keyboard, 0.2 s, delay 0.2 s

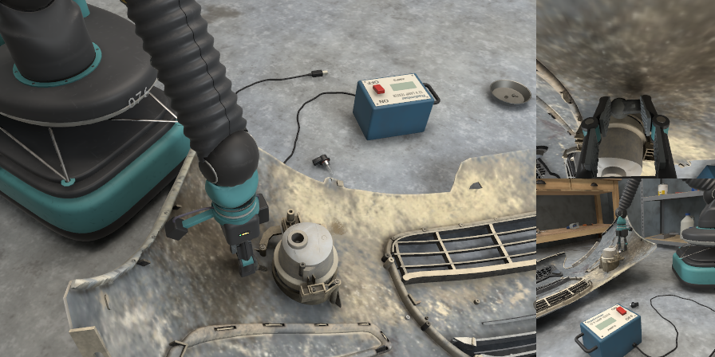R -53 652 405, 2 100 -3, -36 4 93, 38. Camera 855, -1 75 66, 100 1 0

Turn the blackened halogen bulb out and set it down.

> d1 f7 x10
